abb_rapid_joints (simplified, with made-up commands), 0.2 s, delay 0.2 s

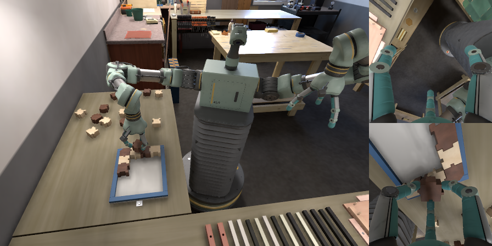R joints 116 61 -105 105 -114 116 -52, 450 -353 88, 0 0 -100, -55 -83 0, 47, tips 0 -31 147, 28 17 147, -26 15 146. L joints 152 57 -108 110 -104 145 -92, 317 310 291, 0 0 -100, 0 -100 0, 142, tips 0 82 147, 71 -41 147, -71 -41 147. Torso joints 250. Base. Camera 982 -50 703, -75 -14 -64, -21 98 3
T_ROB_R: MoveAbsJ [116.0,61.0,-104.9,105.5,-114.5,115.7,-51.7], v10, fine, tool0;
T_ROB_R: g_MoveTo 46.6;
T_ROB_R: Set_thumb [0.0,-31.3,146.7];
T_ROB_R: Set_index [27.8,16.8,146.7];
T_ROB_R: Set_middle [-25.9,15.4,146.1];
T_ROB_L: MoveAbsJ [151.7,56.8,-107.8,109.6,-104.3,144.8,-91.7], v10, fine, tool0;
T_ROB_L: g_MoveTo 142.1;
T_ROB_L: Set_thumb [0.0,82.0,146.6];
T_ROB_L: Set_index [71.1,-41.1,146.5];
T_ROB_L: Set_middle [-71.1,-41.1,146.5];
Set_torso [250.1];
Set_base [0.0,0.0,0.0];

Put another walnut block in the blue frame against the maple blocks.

T_ROB_R: MoveAbsJ [113.8,55.8,-107.3,94.7,-112.5,110.7,-78.9], v300, fine, tool0;
T_ROB_R: g_MoveTo 31.9;
T_ROB_R: Set_thumb [0.0,-19.0,142.7];
T_ROB_R: Set_index [14.1,5.1,140.7];
T_ROB_R: Set_middle [-14.0,7.8,141.3];
T_ROB_L: MoveAbsJ [151.7,56.8,-107.7,109.6,-104.2,144.9,-91.7], v10, fine, tool0;
